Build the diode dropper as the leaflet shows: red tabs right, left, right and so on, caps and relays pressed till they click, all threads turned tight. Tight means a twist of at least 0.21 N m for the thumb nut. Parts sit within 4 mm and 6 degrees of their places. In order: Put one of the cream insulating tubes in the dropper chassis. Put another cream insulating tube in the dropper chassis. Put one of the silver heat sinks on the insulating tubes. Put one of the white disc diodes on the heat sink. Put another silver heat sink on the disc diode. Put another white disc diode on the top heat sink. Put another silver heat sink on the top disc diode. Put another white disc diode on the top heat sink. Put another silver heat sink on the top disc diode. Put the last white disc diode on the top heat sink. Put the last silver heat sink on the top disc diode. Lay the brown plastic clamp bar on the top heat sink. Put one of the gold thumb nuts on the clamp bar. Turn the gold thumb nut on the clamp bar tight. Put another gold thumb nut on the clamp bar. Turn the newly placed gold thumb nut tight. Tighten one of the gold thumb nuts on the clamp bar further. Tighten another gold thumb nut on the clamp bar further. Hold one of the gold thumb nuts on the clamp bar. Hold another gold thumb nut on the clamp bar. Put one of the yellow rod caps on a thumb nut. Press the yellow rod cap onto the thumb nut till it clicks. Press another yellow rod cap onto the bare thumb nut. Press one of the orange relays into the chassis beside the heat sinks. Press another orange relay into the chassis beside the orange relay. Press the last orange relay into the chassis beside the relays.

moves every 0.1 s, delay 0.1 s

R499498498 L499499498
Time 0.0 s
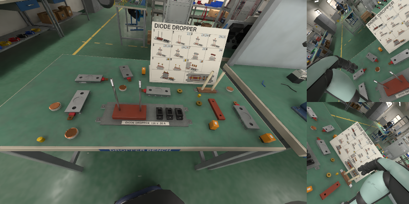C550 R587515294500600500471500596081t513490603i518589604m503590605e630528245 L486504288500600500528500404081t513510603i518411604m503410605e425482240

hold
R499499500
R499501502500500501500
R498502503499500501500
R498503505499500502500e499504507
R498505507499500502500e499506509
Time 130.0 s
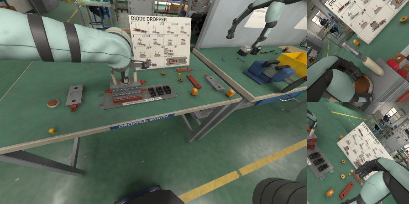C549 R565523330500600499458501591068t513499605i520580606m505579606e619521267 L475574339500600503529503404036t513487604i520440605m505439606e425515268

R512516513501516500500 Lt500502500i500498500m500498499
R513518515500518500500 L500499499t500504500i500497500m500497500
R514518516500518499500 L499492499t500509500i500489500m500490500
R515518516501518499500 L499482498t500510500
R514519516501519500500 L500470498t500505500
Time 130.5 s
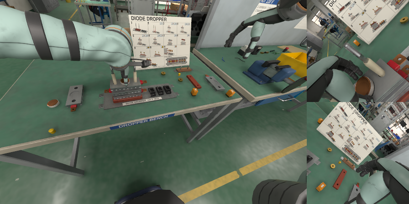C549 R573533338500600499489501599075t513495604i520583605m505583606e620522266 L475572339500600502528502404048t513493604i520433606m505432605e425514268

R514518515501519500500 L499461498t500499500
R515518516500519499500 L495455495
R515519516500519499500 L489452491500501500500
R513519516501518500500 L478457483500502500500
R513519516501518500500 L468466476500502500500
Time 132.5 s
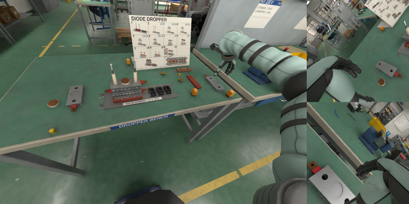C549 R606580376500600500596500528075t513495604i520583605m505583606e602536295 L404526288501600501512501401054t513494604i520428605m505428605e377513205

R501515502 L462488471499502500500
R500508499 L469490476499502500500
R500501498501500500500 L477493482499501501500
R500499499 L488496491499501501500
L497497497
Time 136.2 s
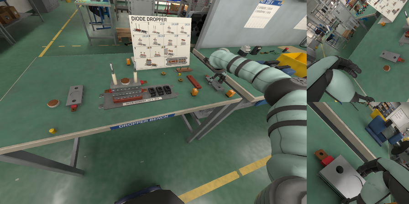C549 R607598378500600500597500524054t513507605i520573605m505573605e599544298 L387521275500600500508500400054t513494604i520428605m505428605e375519193

Rt502531494i499485499m500485497
Rt502531494i499484499m500484497
R500497499t502531493i499484498
R500492499
R498484498
R493475496500498500500
R486469494500495500500
R474468491500491500500
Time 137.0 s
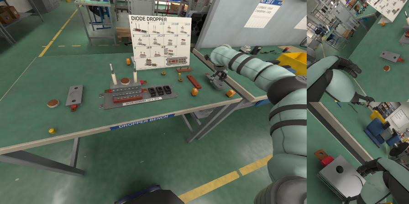C549 R605592377500600500597500525052t513508605i520573605m506573605e600542297 L387521275500600500508500400054t513494604i520428605m505428605e374519193

R463469488500487500500
R457471486500485500500
R454473485499484500500e498486499
R453474485499484500500
R454474485499484501500
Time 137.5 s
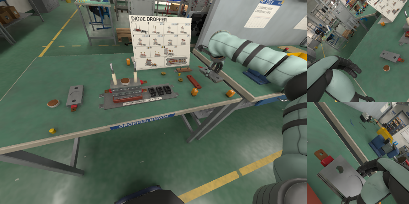C549 R586577371501600500588499548052t513508605i520573605m506573605e602534294 L387521275500600500508500400054t513494604i520428605m505428605e375519193

R454474485499483501500
R453474485500483501500
R453474485500484501500
R453474485499484500500
R453475486499483500500
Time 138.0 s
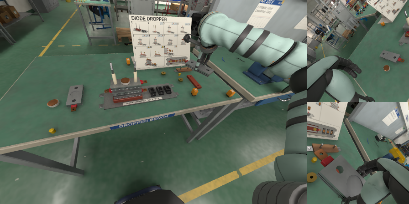C549 R560564364500600501569499572052t513508605i520573605m506573605e599528295 L387521275500600500508500400054t513494604i520428605m505428605e375519193

R453475486500483501500
R454474485500484501500
R455474485500484500500
R454475485500483500500
R454476485500483501500
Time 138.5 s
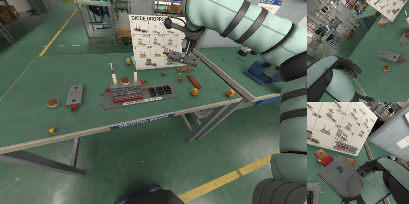C549 R535551356501600500543499590052t513508605i520573605m506573605e589523299 L387521275500600500508500400054t513494604i520428605m505428605e375519193

R453479485500483501500
R452483484500483500500 L501498499
R451487484500483500500
R451491484500482501500
R452495484500482501500
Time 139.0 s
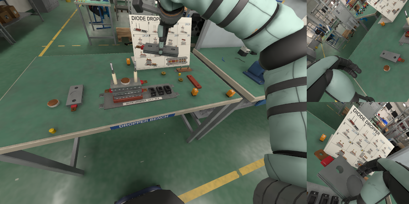C549 R508541349501600500512500599052t513508605i520573605m506573605e574519304 L387521275500600500508500400054t513494604i520428605m505428605e375519193

R454498485500483501500
R458499486500485501500e470512507
R464500488500487501500e472513506
R471501490500489501500e478508503
R477503492500491501500e484508502
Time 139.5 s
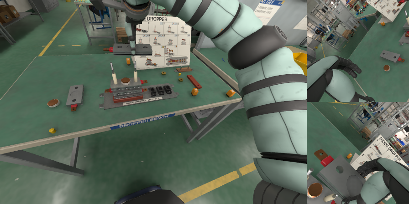C549 R483541341501600500481500598052t513508605i520573605m506573605e557522307 L387521275500600500508500400054t513494604i520428605m505428605e375519193

R486506494500494501500
R494507497
R499503498500499500500
hold
R502498499
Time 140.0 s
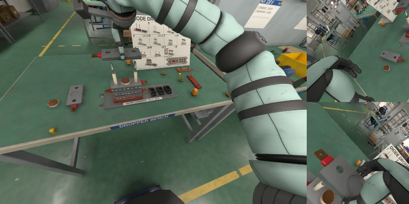C549 R475544339501600500472501596052t513508605i520573605m506573605e552524308 L387521275500600500508500400054t513494604i520428605m505428605e375519193

R502498499501500501500t503531493m499484497
hold
hold
hold
hold
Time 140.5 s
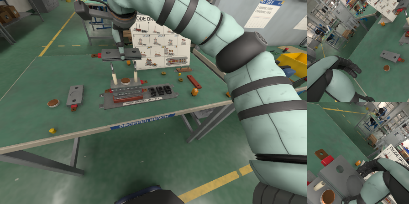C549 R475545339500600500471500596052t514508605i520573605m505573605e553525308 L387521275500600500508500400054t513494604i520428605m505428605e375519193

hold
R503498500
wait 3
Rt502531493
Rt501531493
Rt500531493
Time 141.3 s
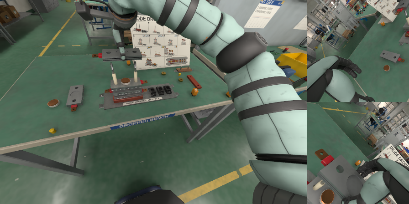C549 R475545339500600500471500596052t514508605i520573605m505573605e553525308 L387521275500600500508500400054t513494604i520428605m505428605e375519193

Rt499531493
hold
hold
hold
hold
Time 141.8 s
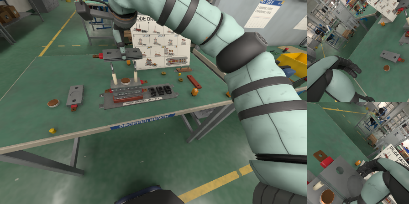C549 R475545339500600500471500596052t510508604i520572605m505573605e553525308 L387521275500600500508500400054t513494604i520428605m505428605e375519193

hold
R501500498500501500500
R501502498
R501503498500501500500
R501503498500502500500
R501503498
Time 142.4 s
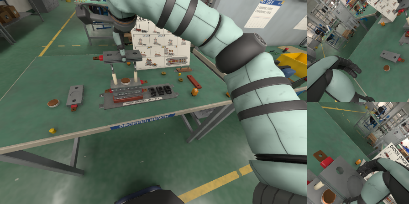C549 R475547339500600500473500596052t510508604i520572605m505573605e553525308 L387521275500600500508500400054t513494604i520428605m505428605e375519193

R501503498500501500500
R502505498
R502508499
R501514499
R501519499
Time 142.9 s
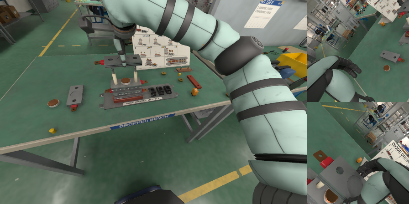C549 R475551339500600500475500597052t510508604i520572605m505573605e553527309 L387521275500600500508500400054t513494604i520428605m505428605e375519193

R501518499
R502516499
R502512498500500501500
R502510499
R501512499
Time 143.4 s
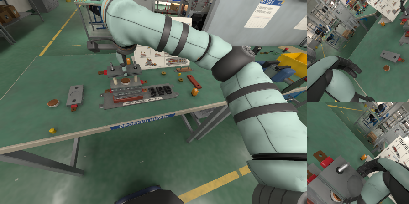C549 R475561339500600500475500597052t510508604i520572605m505573605e555533310 L387521275500600500508500400054t513494604i520428605m505428605e375519193

R501516499
R501515499
R502511499
R502507499
R501504499
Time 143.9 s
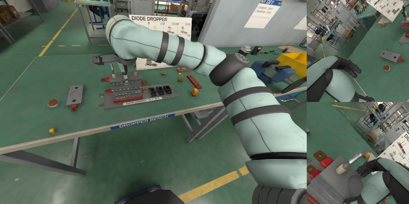C549 R475570339500600500475500597052t510508604i520572605m505573605e556537311 L387521275500600500508500400054t513494604i520428605m505428605e375519193

R501501499
hold
hold
R502499499t501516498i499492500m500492499 L503505504500499500500t500502500i500498500m500498500
Rt499500500i500499500m500499500 L504512510500498500500
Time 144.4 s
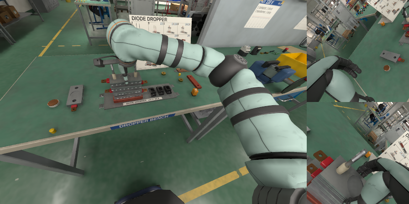C549 R475571339500600500475500597052t510508604i520572605m505573605e556539311 L387521276500600500508500400054t513494604i520428605m505428605e375519193

Rt500499500i500501500m500501500 L505519516500498500500
Rt500499500i500502500m500502500 L506525521500497500500
R501498499t500499500i500502500m500502500 L507532525500497500500
R501497499t500498500i500503500m500503500 L508536529501496500500
R501490499t501490500i500508500m500508500 L508538531501496500500
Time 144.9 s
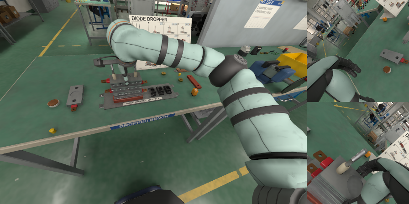C549 R475571339500600500475500597058t510505604i520575605m505576605e556539311 L389536287500600499513499401057t513496604i520426605m505426605e375519197

R501481499t502491500i500508500m500508500 L509539531501496500500e501497523
R502470499i500505500m500505500 L509539531501496500500
R504461499t502499500i500501500m500500499 L509538531501496501500
R512455498500499500500i500499500m500499500 L508539531501495501500
R522455496 L508539530501495500500
